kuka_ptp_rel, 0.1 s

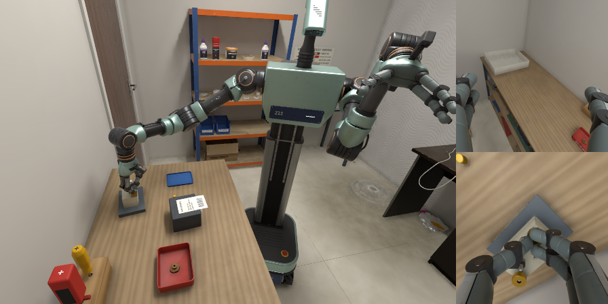R joints 28 51 61 43 -98 -12, 479 -625 103, 0 0 -100, 98 -17 0, 0, tips 0 -8 145, 12 6 145, -12 6 146. L joints 63 -16 113 -2 -104 90, 635 117 606, 92 -24 -31, -21 -97 12, 126, tips 0 75 145, 12 -74 147, -12 -74 147. Torso joints 752. Base. Camera 1101 -140 724, -84 -14 -52, -19 98 5

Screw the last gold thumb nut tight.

R: PTP_REL {A1 0.27, A2 -0.04, A3 -0.42, A4 -0.14, A5 0.08, A6 -12.45}
